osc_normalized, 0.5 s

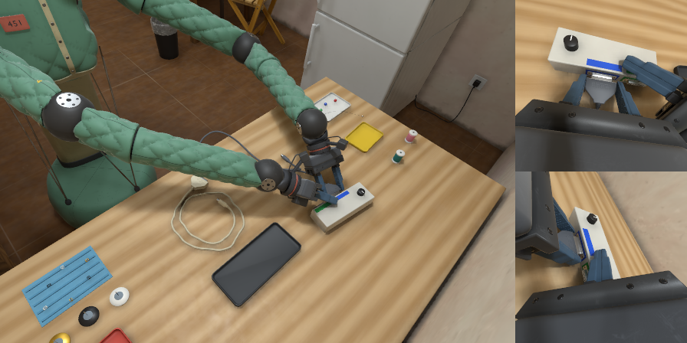R 1036 455 53, 63 69 -36, 63 -18 76, 0. L 1003 498 27, 74 -9 -67, -10 -99 3, 52. Camera 1288 -71 826, -46 42 -78, 60 80 7

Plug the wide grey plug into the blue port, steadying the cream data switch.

[0.001, -0.005, -0.001, 0.000, 0.000, -0.001, 0.99, 0.015, -0.009, -0.001, -0.008, 0.002, -0.033, 0.23]
